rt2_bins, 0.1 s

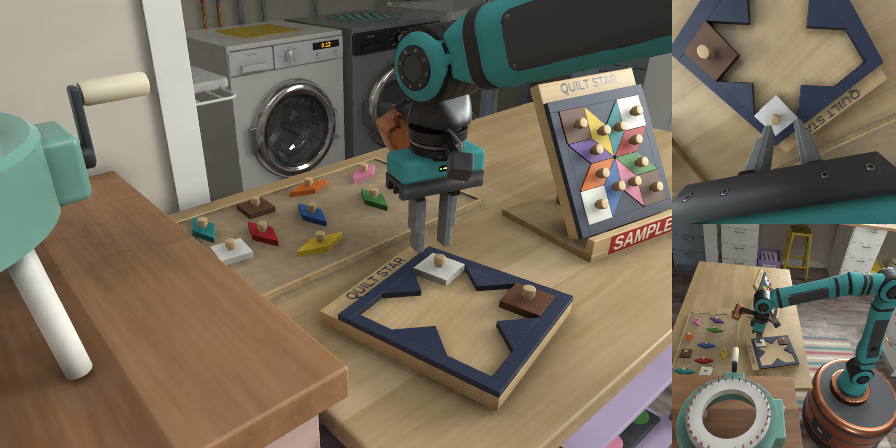R 677 99 71, 1 0 -100, 14 99 0, 29. Base. Camera 185 498 418, 78 -42 -46, -48 -88 -3

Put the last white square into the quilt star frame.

0 140 141 129 128 128 115 189 128 128 128
